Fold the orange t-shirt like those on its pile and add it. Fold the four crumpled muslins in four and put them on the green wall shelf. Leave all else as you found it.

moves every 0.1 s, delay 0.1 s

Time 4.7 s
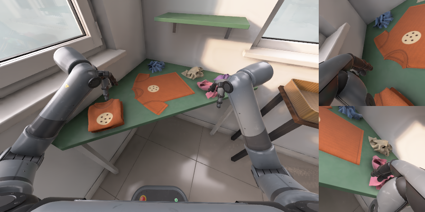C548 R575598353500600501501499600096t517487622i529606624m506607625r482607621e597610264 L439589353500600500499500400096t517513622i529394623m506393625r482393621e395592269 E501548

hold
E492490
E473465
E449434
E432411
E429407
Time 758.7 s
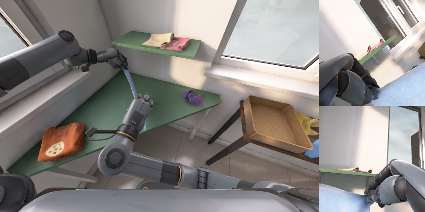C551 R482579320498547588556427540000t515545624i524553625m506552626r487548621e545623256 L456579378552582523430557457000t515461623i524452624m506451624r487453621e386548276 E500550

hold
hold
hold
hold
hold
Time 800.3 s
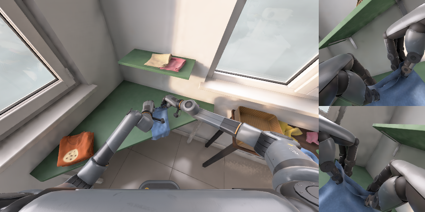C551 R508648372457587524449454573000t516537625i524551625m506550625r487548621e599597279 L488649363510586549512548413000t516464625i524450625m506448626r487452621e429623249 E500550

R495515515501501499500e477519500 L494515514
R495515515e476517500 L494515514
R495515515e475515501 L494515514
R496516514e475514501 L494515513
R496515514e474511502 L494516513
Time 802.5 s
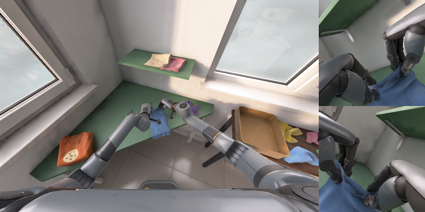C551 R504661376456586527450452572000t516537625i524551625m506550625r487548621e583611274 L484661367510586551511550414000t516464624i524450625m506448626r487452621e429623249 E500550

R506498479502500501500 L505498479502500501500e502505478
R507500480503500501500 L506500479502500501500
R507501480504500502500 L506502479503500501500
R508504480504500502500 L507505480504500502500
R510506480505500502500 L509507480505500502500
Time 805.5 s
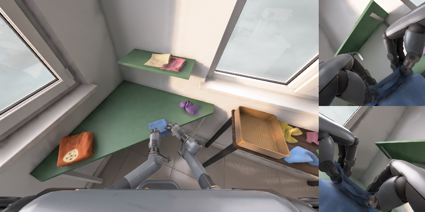C551 R516680340443561555461421547000t516537625i524551625m506550625r487548621e563627229 L497680332497561579500579439000t516464624i524450625m506448626r487452621e436626229 E500550

R502504493504500501500e503499499 L499506492504500502500
R503503494503500501500e502500499 L499505494503500501500
R502502496502500501500 L499504495502500501500
R501501499
L499501499
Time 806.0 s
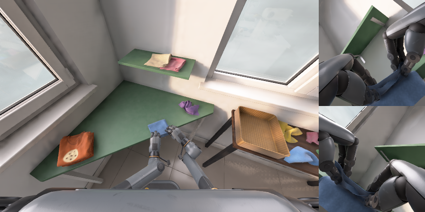C551 R516682337442558558462418544000t516537625i524551625m506550625r487548621e563627229 L497682329496557582498582443000t516464624i524450625m506448626r487452621e437626229 E500550

hold
hold
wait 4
R501495503 L498497502499500500500
R500492506498500499500e508499500 L497494505498500499500
R498489510497500499500e513499502 L496491508497500499500
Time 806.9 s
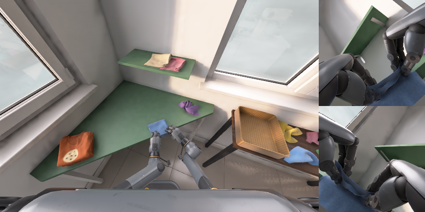C551 R516681338443558558462419544000t516537625i524551625m506550625r487548621e564627229 L497681330496558581498581442000t516464624i524450625m506448626r487452621e437626229 E500550

R497485512496500499500 L494488511496499499500
R496483515495500498500 L493486514494499498500
R495482517494500497500 L493484516494500498500
R494481519494500497500 L493483518494500498500
R494482520494500498500 L492484519493500497500
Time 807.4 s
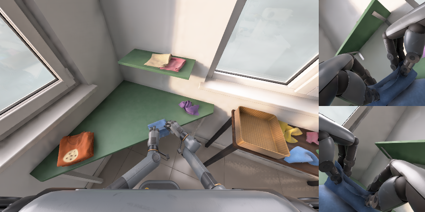C551 R514674345445565552459425551000t516537625i524551625m506550625r487548621e571626233 L494674337498565576502576435000t516464624i524450625m506448626r487452621e435626227 E500550

R494482521494500497500 L492484520493500497500
R493482521493500497500 L491484521493500497500
R492483521493500497500 L491484521493500497500e492499512
R492483521493500497500 L491484522493500497500
R492485522493500497500 L491486522493500497500
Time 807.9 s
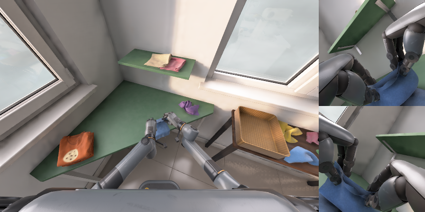C551 R510666356449574544455434560000t516537625i524551625m506550625r487548621e580623246 L490666347502574567506567426000t516464624i524450625m506448626r487452621e432625232 E500550

R492487522493500497500 L491488522493500497500
R492491522493499497500 L491491523493501498500
R492493522494500498500 L491494523494501498500
R492497522495500498500 L491496523495500498500
R492498522495500498500 L490498523495500498500
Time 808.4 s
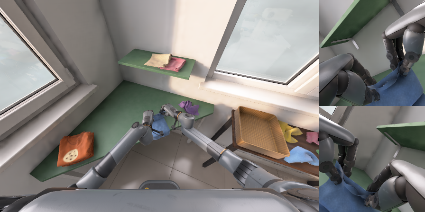C551 R505661367453581534452444567000t516537625i524551625m506550625r487548621e586615265 L486662358506581558509558419000t516464624i524450625m506448626r487452621e427623244 E500550

R492499522496500498500 L491499523495500498500
R492501523496500498500 L491501523496500498500
R492502523496500498500 L491502524496500498500
R492502523496500498500 L491502524496500499500
R492503521 L491503521497500499500
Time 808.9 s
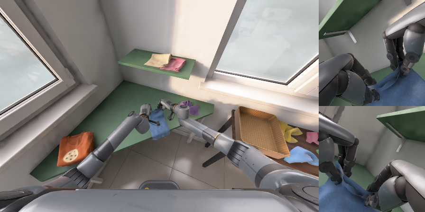C551 R501661380456585528450451571000t516537625i524551625m506550625r487548621e580608280 L481662371509585552511551414000t516464624i524450625m506448626r487452621e424620257 E500550

R493504519498500499500 L492504518498500499500
R495504514 L494503514
R497502509499500499500 L496502510499501500500
R499501504
hold
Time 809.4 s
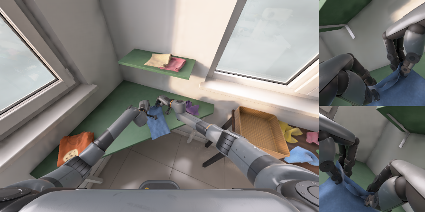C551 R498663387457587525449454573000t516537625i524551625m506550625r487548621e572606286 L478664379510587549511548413000t516464624i524450625m506448626r487452621e424617263 E500550

L500500500
Le503502498
hold
hold
hold
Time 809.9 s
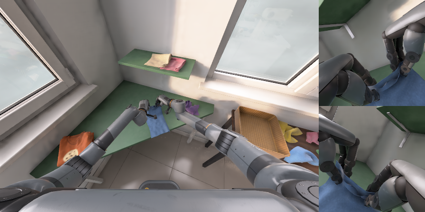C551 R498663387457587525449454573000t516537625i524551625m506550625r487548621e572606286 L478664379510587549511548413000t516464624i524450625m506448626r487452621e425617262 E500550

hold
R501498497 L501498496
R503497494 L502497493
R504496489 L504495489
R505495486 L505495486
R506495483501500501500 L506494483501500500500
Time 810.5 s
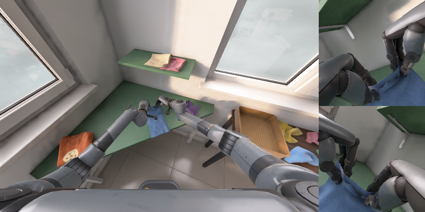C551 R499662384457587525449454573000t516537625i524551625m506550625r487548621e578605284 L480663375510587549511548413000t516464624i524450625m506448626r487452621e424618259 E500550

R506496481502500501500 L507495481502500500500
R506497480502500501500 L507496481502500500500
R507497480502500501500 L508497480502500500500
R507499480502500501500 L508498480502500501500
R506500481502500501500 L508499481502500501500
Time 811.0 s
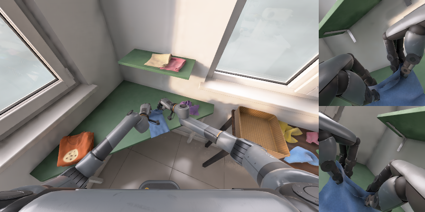C551 R503660374456585528450451571000t515537625i524550625m506550625r487548621e588609274 L483660366510585551511550414000t516464624i524450625m506448626r487452621e424621250 E500550

R506501481502500501500 L507501481503500501500
R506503481503500502500 L507503480504500501500e507506478
R506505481504500502500 L507506480504500501500e510506476
R506507481505500502500 L507508481505500502500e510506477
R507509481506500502500 L507509481506500503500
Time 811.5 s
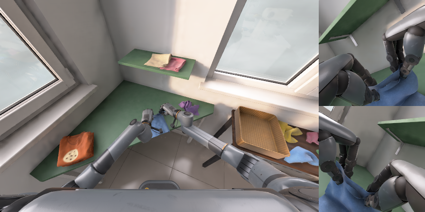C551 R506662364454582533452445568000t515537625i524550625m506550625r487548621e588616260 L487662355507582557510556418000t516464624i524450625m506448626r487452621e427624239 E500550

R507511482506500503500 L506510481506500503500
R506511483506500503500e478516466 L506511482505500502500
R506512484506500502500e478513470 L506512483505500502500
R506512484506500502500e478510473 L506513484506500503500
R506514485506501503500e479508476 L506513485507500503500
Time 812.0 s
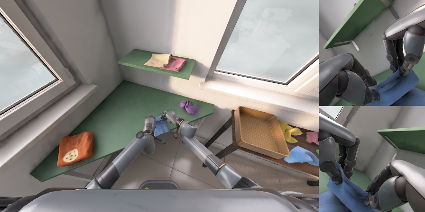C551 R509668355450576542454436561000t515537625i524550625m506550625r487548621e578624242 L490668346503576565507565424000t516464624i524450625m506448626r487452621e433626229 E500550

R505514486505501503500e481506481 L505513486506500502500
R504512489505500502500e483504486 L504512488505500502500
R503509492504500501500 L502510491504499502500
R502507495503500501500 L502507494503499501500
R501504497
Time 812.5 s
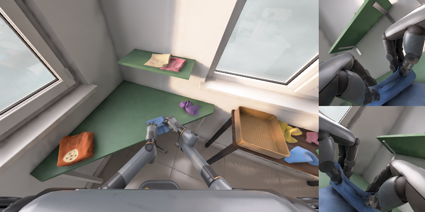C551 R511674348447569549458428556000t515537625i524550625m506550625r487548621e570626235 L493674340500569572504572431000t516464624i524450625m506448626r487452621e436626226 E500550

hold
hold
hold
R500501500 L500501499
R500503499499500499500 L500503498499501500500
R500504499498500499500 L499505498498501500500
